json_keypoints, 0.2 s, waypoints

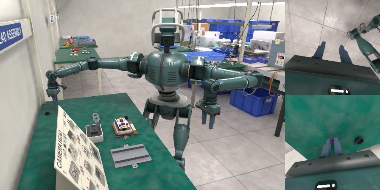R 327 -712 836, 0 0 -100, 92 40 0, 12. L 378 318 897, -1 1 -100, -72 -69 0, 45. Base. Camera 1410 350 1434, -87 -33 -36, -35 94 0
{"right": {"points": [326.7, -711.6, 956.0, 312.2, -718.2, 836.0, 341.6, -705.4, 836.0]}, "left": {"points": [379.0, 316.9, 1016.5, 354.6, 296.1, 896.5, 401.6, 340.8, 896.7]}, "base": [0.0, 0.0, 0.000]}

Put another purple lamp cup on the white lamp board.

{"right": {"points": [335.8, -661.7, 967.5, 322.0, -666.9, 847.5, 349.8, -656.9, 847.5]}, "left": {"points": [379.1, 317.2, 1016.3, 354.7, 296.3, 896.3, 401.7, 341.0, 896.5]}, "base": [0.1, 0.1, -0.001]}
